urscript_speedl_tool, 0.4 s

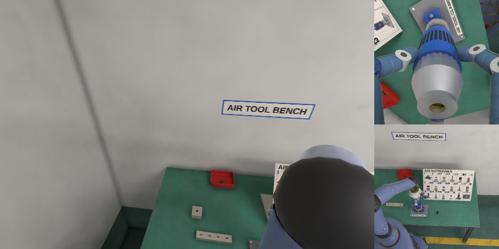R 329 571 308, 0 100 0, -89 0 -45, 51, tips 0 -33 146, 30 17 146, -29 17 146. Base. Camera 788, 0 51 86, 100 0 0

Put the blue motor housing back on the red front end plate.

speedl(in_tool([0.002, 0.003, 0.108, -0.01, 0.00, 0.10]), a=5)
rq_move(189)
set_thumb([0.000, 0.000, 0.000])
set_index([0.000, 0.000, 0.000])
set_middle([0.000, 0.000, 0.000])
set_base([0.000, 0.000, 0.000])
